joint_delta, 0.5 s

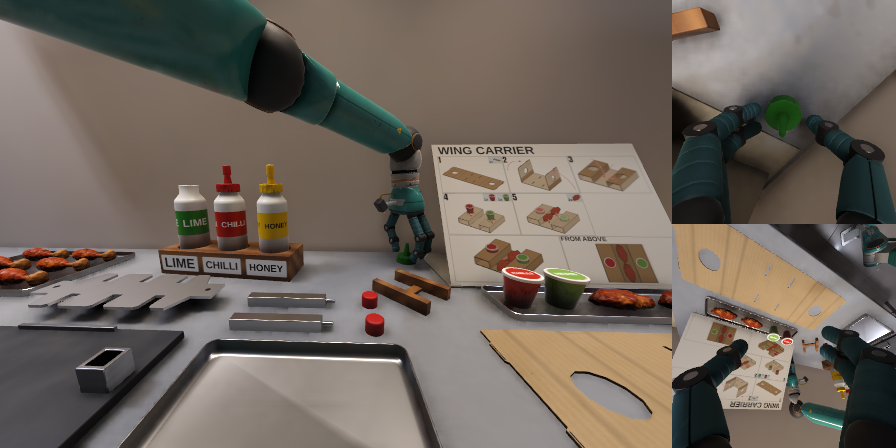R joints 94 85 -50 103 -65 82 69, 493 -232 250, 18 42 -89, -92 40 1, 82, tips 0 -50 145, 12 49 147, -12 49 147. L joints 108 41 -103 42 -63 70 84, 680 224 29, 9 -5 -99, 44 90 -1, 50, tips 0 34 145, 12 -33 146, -12 -33 146. Torso joints 443. Base. Head 37 11. Camera 180 56 188, 79 59 -19, 60 -80 0

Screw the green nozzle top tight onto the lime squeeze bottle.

R500500500500500500500501t500500500i500500500m500500500 L489494500494498490498485t500493500i500509500m500509500 B500500500
